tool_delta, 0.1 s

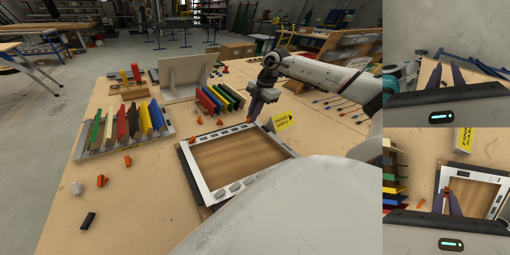R 291 387 483, 1 100 -1, 38 -1 -92, 15. L -470 315 -16, 0 100 0, -74 0 68, 29. Base. Head -34 43. Camera 482, 0 68 73, 100 0 0

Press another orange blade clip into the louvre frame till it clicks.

R489489519500500502485 L500500500 B500500500 E501500
